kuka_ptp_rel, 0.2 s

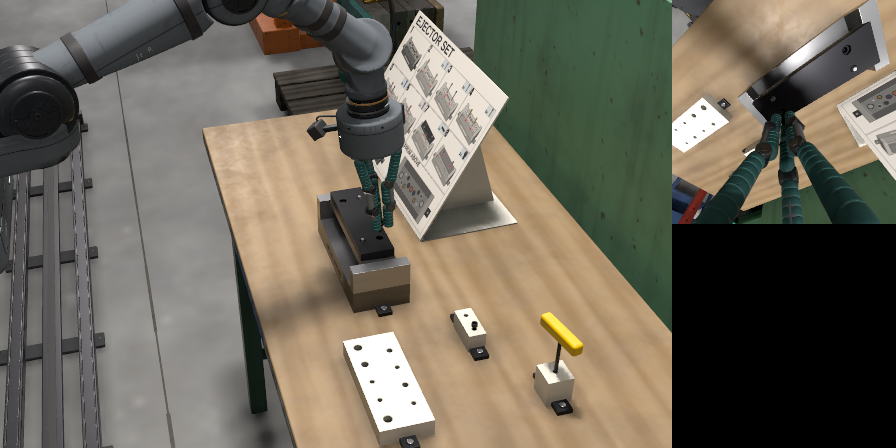R joints -12 -1 64 69 -18 50 -5, 696 126 133, 9 -4 -100, -14 99 -5, 9. Torso joints 938. Base. Camera 335 -1057 966, 19 80 -56, 97 -25 -2

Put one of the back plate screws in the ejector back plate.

PTP_REL {A1 1.08, A2 -0.24, A3 3.09, A4 -5.32, A5 1.61, A6 5.11, A7 -4.58}
GRIP(6.1)
